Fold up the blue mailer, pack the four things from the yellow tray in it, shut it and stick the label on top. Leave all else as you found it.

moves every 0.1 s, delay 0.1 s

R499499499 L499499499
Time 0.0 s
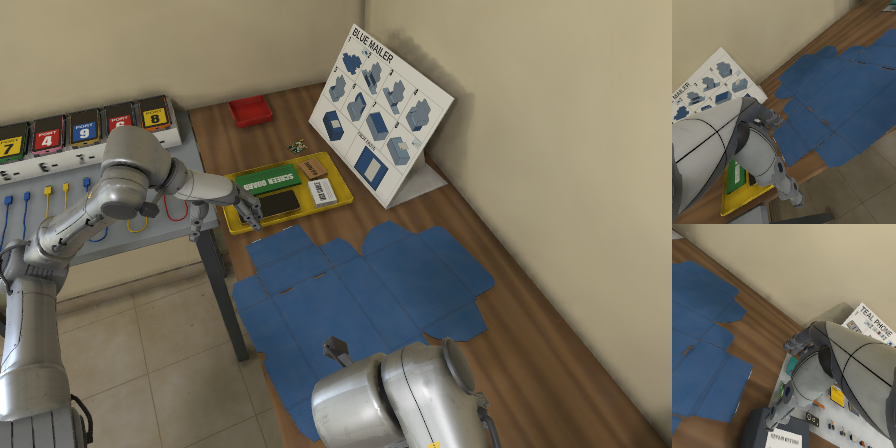C547 R526657303500600499593501537104t509490633i525612635m507613635r489613631e533616212 L443663395501600499407500463104t509510633i525388635m506387635r489387631e353670376

R499498499 L499497499
R500494499e500496501 L500494499e500495500
R500489498e500491501 L500489498e500490500
R499485498e500486501 L499485498e500486500
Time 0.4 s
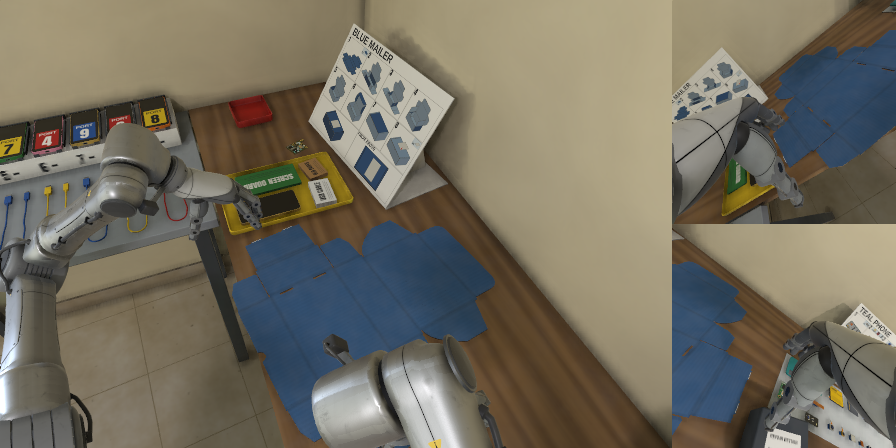C547 R526655303499600499593501537104t509490633i525612635m507613635r489613631e533614212 L443661395501600498407500463104t509510633i525388635m506387635r489387631e353667376

R499482498e500483502 L499481498e500482500
R499477499e500479502 L500476499e501478500
R499473499e499476502 L500473499e501475501
R500471499e498475502 L499471499e501474501
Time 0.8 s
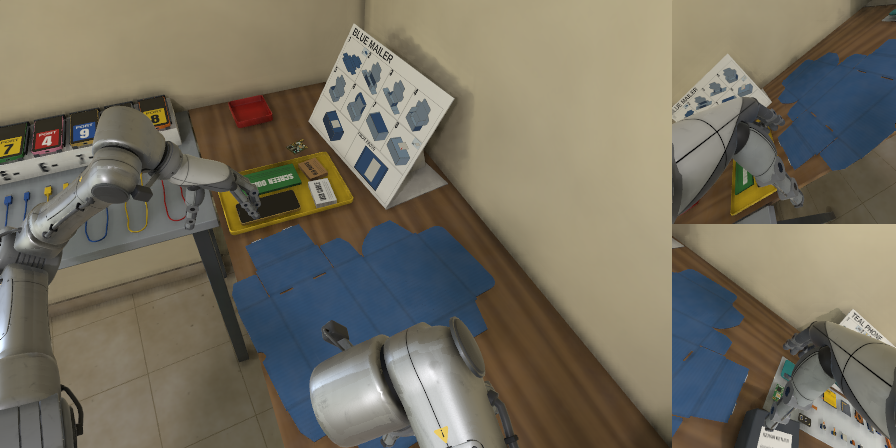C547 R526646303499600499593501537104t509490633i525612635m507613635r489613631e533605212 L443652395501600498407500463104t509510633i525388635m506387635r489387631e353658376

R500474499e499478501 L499474498e501476501
R499479498e500481501 L499479498e500480500
R499480498e500481501 L499480499e500480500
R499480499e500481502 L499479499e500480500
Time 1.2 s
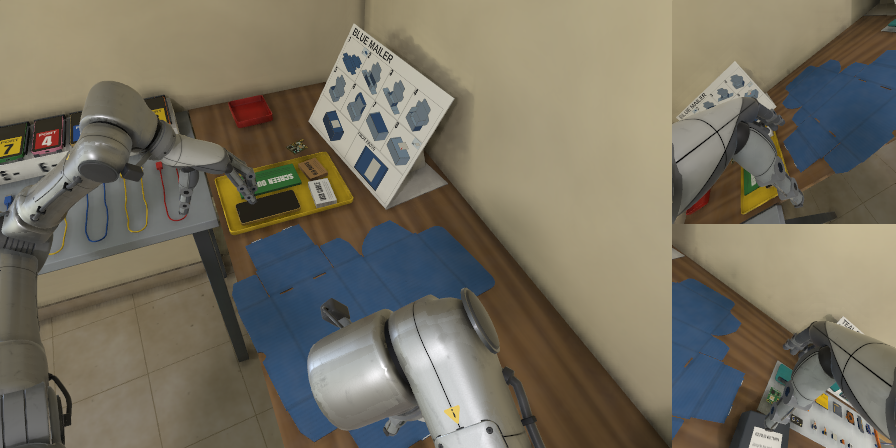C547 R526636303499600499593501537104t509490633i525612635m507613635r489613631e533596212 L442642395501600498407500463104t509510633i525388635m506387635r489387631e353649376

R499478499e500480502 L500478499e501479500
R499477499e500479502 L500477499e501478500
R500476498e500478501 L499476499e500477500
R499477498e500478501 L499476498e500477500
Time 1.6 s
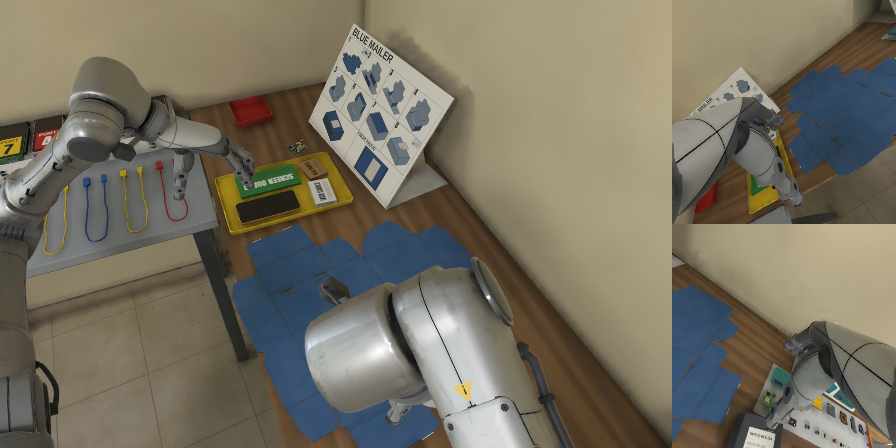C547 R526627303499600499593501537104t509490633i525612635m507613635r489613631e533587212 L443633395501600498407500463104t509510633i525388635m506387635r489387631e353640376

R499477498e500478501 L499476498e500477500
R499476499e500478502 L499476498e500477500
R500476499e500478502 L499476499e500477500
R500477499e500478502 L500477499e500477500
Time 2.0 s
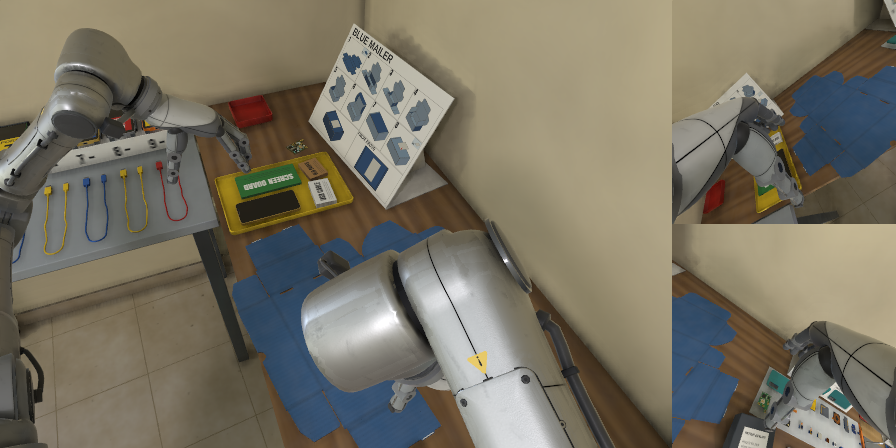C547 R526617303499600499593501537104t509490633i525612635m507613635r489613631e533577212 L442623395501600498407500463104t509510633i525388635m506387635r489387631e353630376

R499476498e500478501 L500476499e501476500
R499477498e500478501 L499476498e500477500
R499477498e500478501 L499476498e500477500
R499476499e499478502 L499476498e500477500
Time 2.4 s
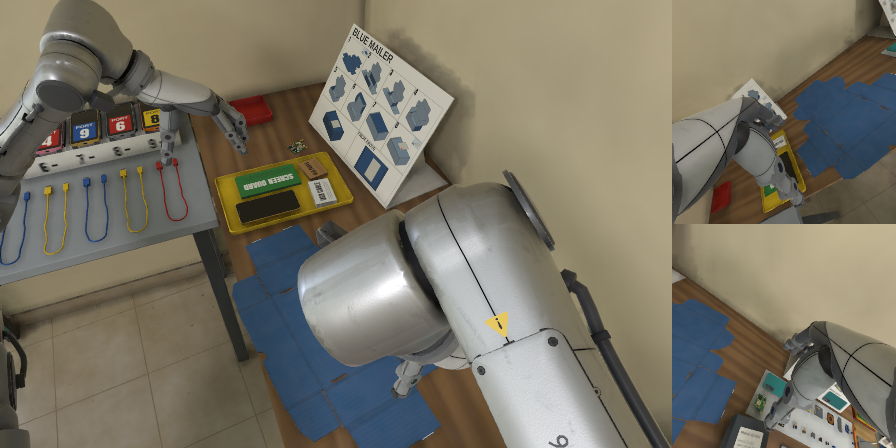C547 R526607303500600499593501537104t509490633i525612635m507613635r489613631e533567212 L443613395501600498407500463104t509510633i525388635m506387635r489387631e353620376

R499478499e500480502 L499478499e500479500
R499478499e500480502 L499478499e501479500
R500478498e500479501 L500477498e501478500
R500479498e500480501 L500478498e500478500
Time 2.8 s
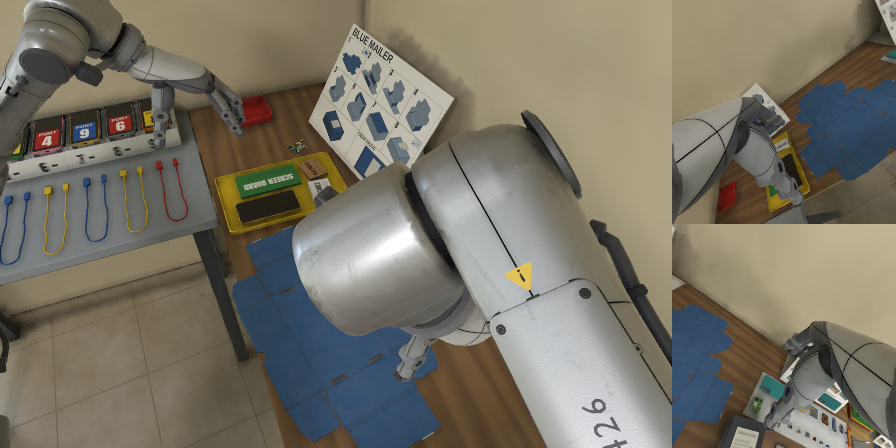C547 R526598303499600499593501537104t509490633i525612635m507613635r489613631e533558212 L443604395501600498407500463104t509510633i525388635m506387635r489387631e353611376

R499483498e501482502 L499482498e499481499
R499487499e501487502 L499487499e499486499
R499492499e500493502 L499493499e499492499
hold
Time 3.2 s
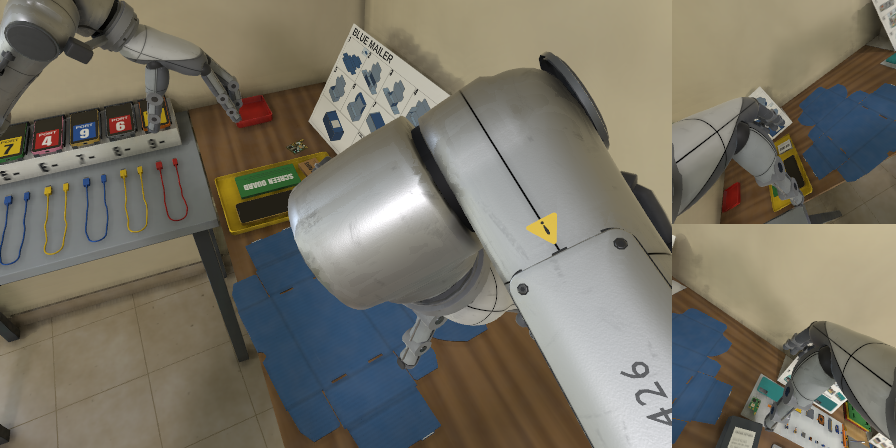C547 R526593303500600499593501537104t509490633i525612635m507613635r489613631e533552212 L442599395501600498407500463104t509510633i525388635m506387635r489387631e353605376

hold
L500497498
hold
hold
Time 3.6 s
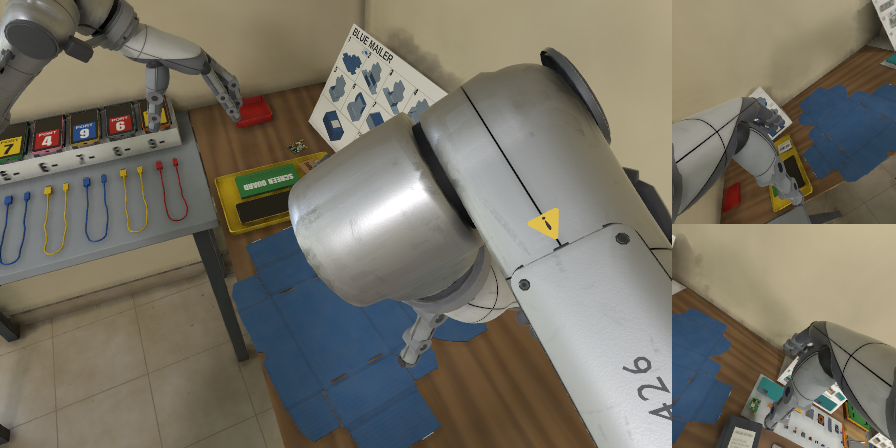C547 R526593303499600499593501537104t509490633i525612635m507613635r489613631e533552212 L443599395501600498407500463104t509510633i525388635m506387635r489387631e353605376

B500501500
B499507502
B497517506
B496527509
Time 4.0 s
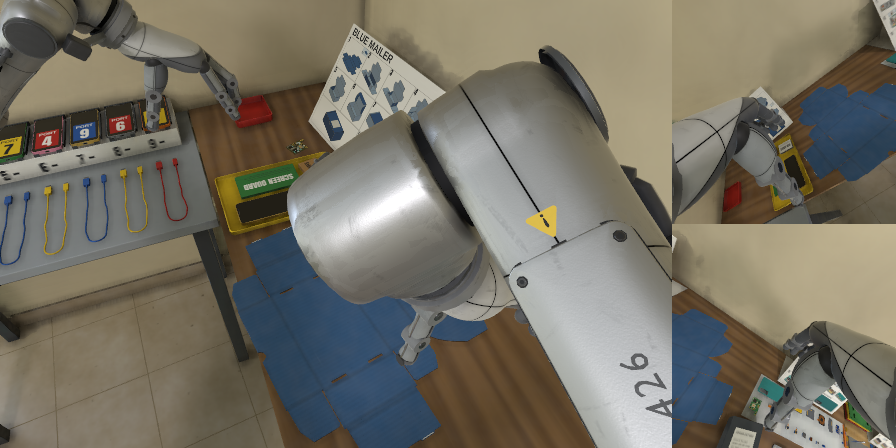C547 R525593306499600500593501537104t509490633i525612635m507613635r489613631e531552216 L441598397501600499407500463104t509510633i525388635m506387635r489387631e350605378

B494536512
B493544515
B492550517
B491555519
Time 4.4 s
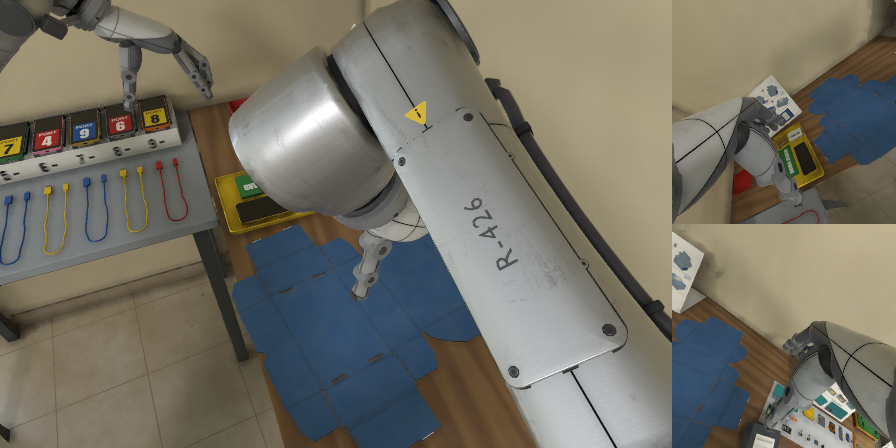C547 R511593327500600499591501541104t509490633i525612635m507613635r489613631e523552237 L424599415501600498409500459104t509510633i525388635m506387635r489387631e335605391

B490558520
B490559520
B490558520
B491556519
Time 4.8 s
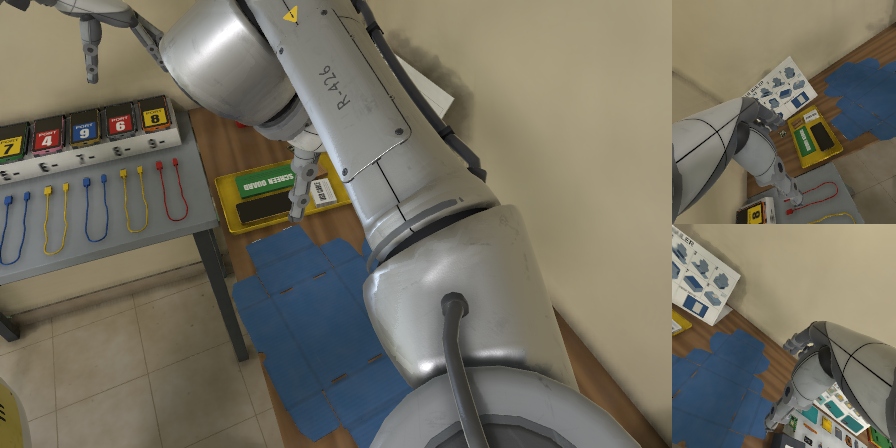C547 R493593355500600499588501547104t509490633i525612635m507613635r489613631e509552265 L400599437501600498411500454104t509510633i525388635m506387635r489387631e313605408

B492551518
B493545516
B494538513
B496529510
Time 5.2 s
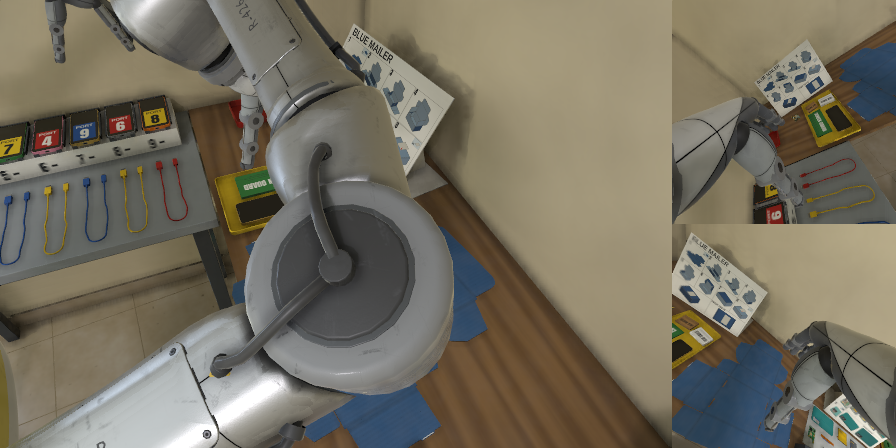C547 R477593376500600499586501551104t509490633i525612635m507613635r489613631e498552286 L380599454501600498414500450104t509510633i525388635m506387635r489387631e295605421

B497520507
hold
hold
hold
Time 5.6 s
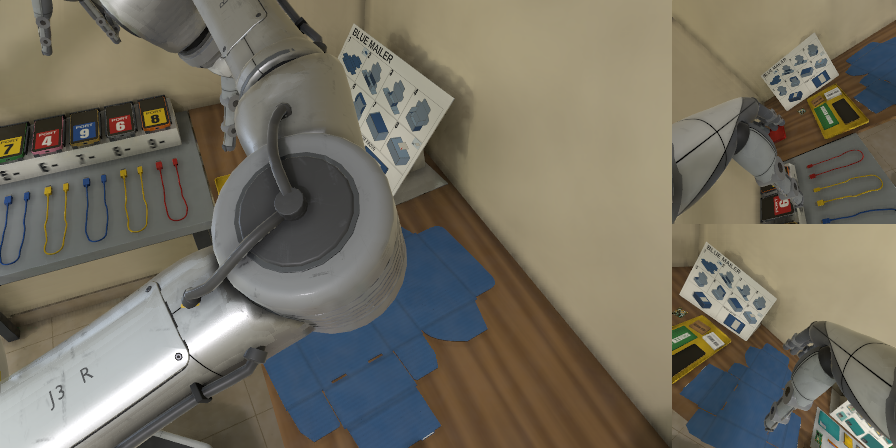C547 R473593381500600499586501552104t509490633i525612635m507613635r489613631e495552292 L375599458501600498414500448104t509510633i525388635m506387635r489387631e290605424

hold
hold
hold
hold
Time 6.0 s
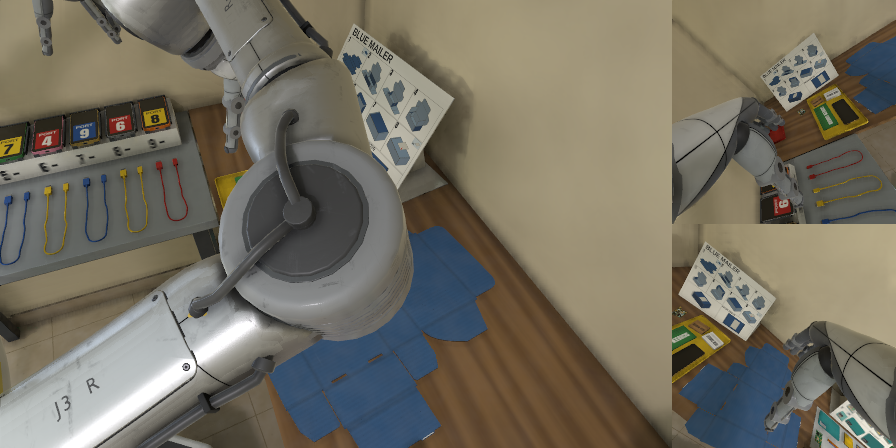C547 R473593381500600499586501552104t509490633i525612635m507613635r489613631e495552292 L375599458501600498414500448104t509510633i525388635m506387635r489387631e290605424

hold
hold
hold
hold
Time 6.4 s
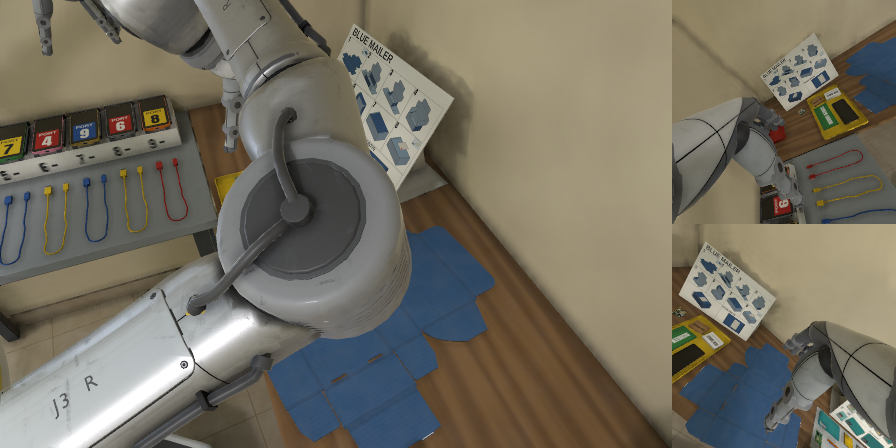C547 R473593381500600499586501552104t509490633i525612635m507613635r489613631e495552292 L375599457501600499414500449104t509510633i525388635m506387635r489387631e290605424

hold
Li498500500m499513500r500505501
Li495500500m498542489r499529498
Li493500500m499560463r499563474
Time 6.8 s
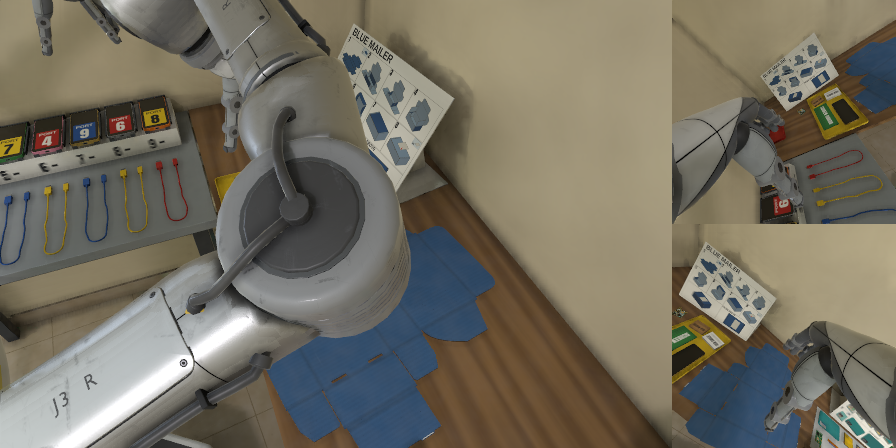C547 R473593381500600499586501552104t509490633i525612635m507613635r489613631e495552292 L375599457501600498414500448098t509510633i523388635m505405634r488396632e290605424

Li494500500m501548448r501562447
Lm502522458r505534447
Lm501505480r502507469
Lr499501491
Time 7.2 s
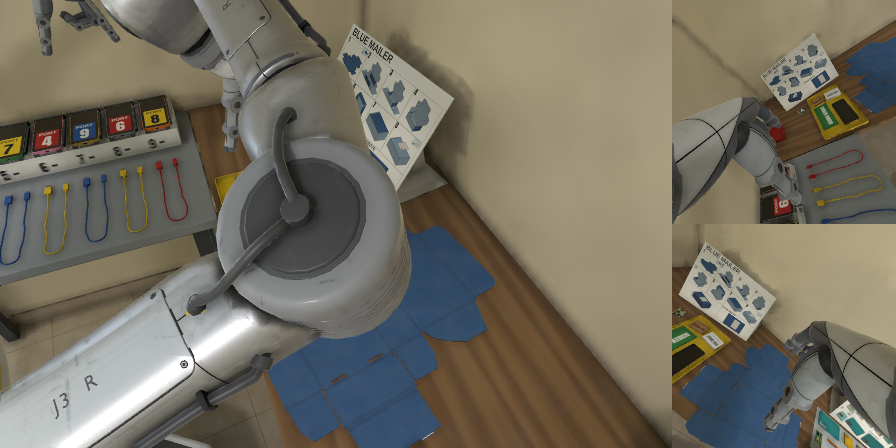C547 R473593381500600499586501552104t509490633i525612635m507613635r489613631e495552292 L375599457501600499414500448074t509510633i517388634m507453582r489456576e290605424

Lr500501495
hold
hold
hold
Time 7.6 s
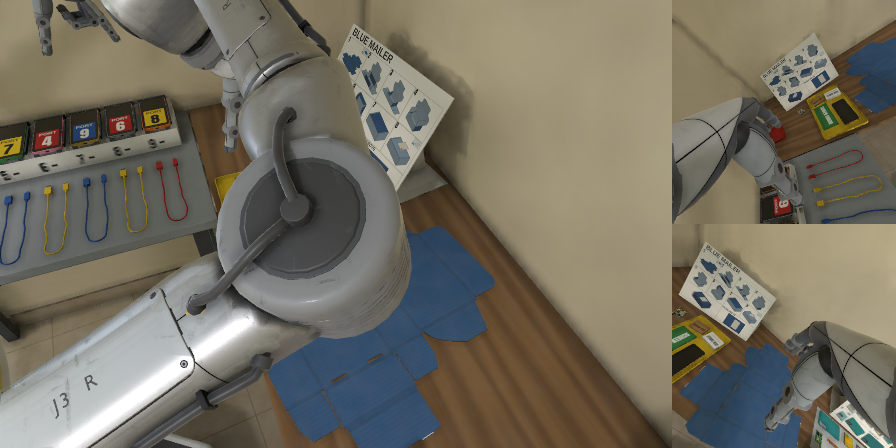C547 R473593381500600499586501552104t509490633i525612635m507613635r489613631e495552292 L375599457501600499414500448074t509510633i517388634m506453581r489457571e290605424

hold
Ri499500500m500496500
Ri497500500m499475496r499483501
Ri494500500m499446477r499454491
Ri493500499m500443458r500434460
Rm501465454r501451443
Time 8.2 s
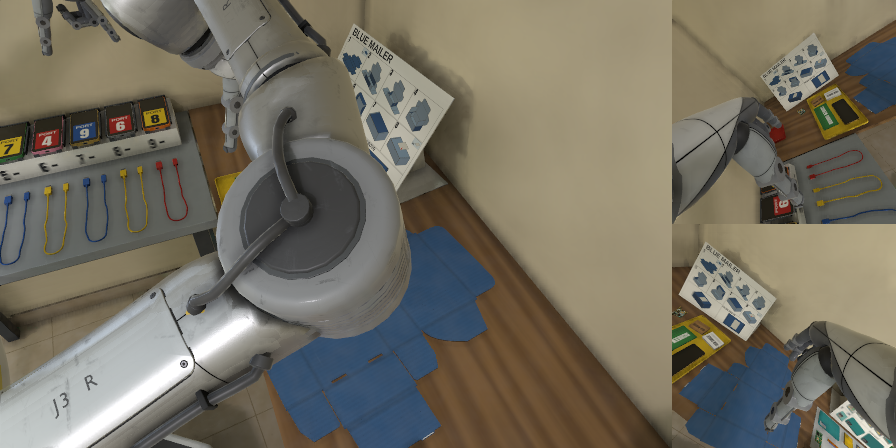C547 R473593381500600499586501552085t509490633i520612635m506570622r488579628e495552292 L375599457501600499414500448074t509510633i517388634m506453581r489457571e290605424

Rm501487472r502479453
Rm501497489
Rm500499494r501500493
hold
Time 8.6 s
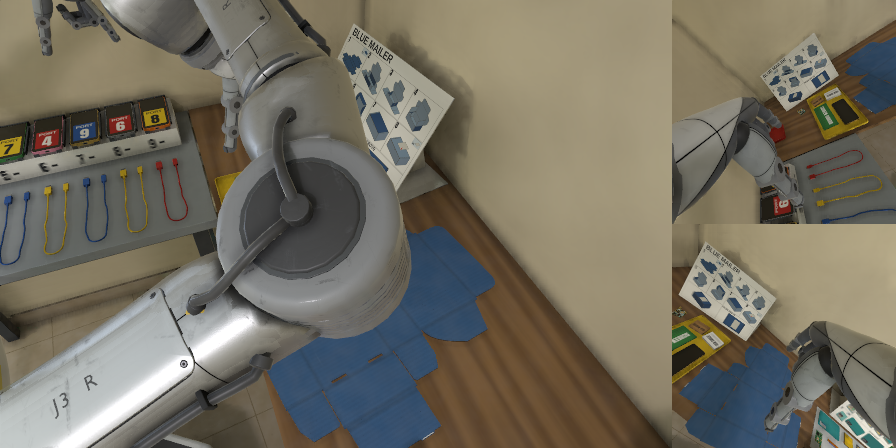C547 R473593381500600499586501552074t509490633i517612634m507547585r489543573e495552292 L375599457501600499414500448074t509510633i517388634m506453581r489457571e290605424

Rr500500499
hold
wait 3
R498500499500499501500
R496501500501498503500
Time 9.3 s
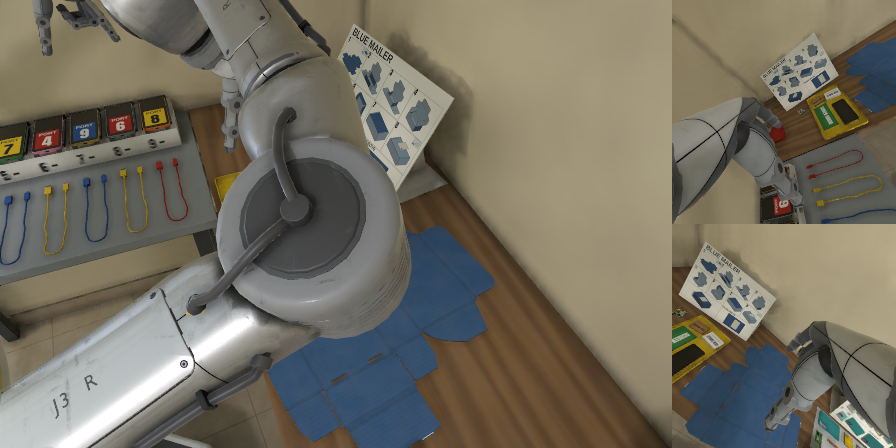C547 R473593381499600499585501552074t509490633i517612634m506547581r490543572e495552292 L375599457501600499414500448074t509510633i517388634m506453581r489457571e290605424

R492502501502496505500e502502498
R489503503503493508500e502500496
R485502504504492511500e504504495
R481501505505491514500e506507493
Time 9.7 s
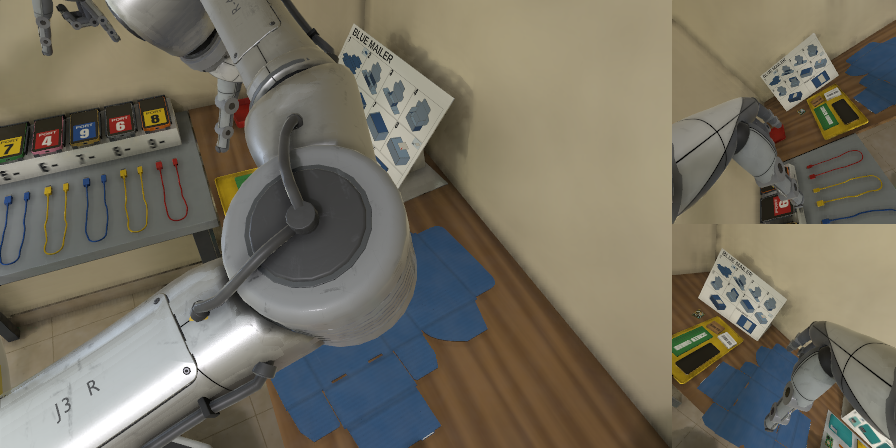C547 R467594383488599502580508560074t509490633i517612634m506547581r490543572e496553290 L375599457501600499414500448074t509510633i517388634m506453581r489457571e290605424

R478499507507489517500e507508491
R475494508510488520500e508508489
R473488509512489523500e509510488
R473481509515489525500e510511486
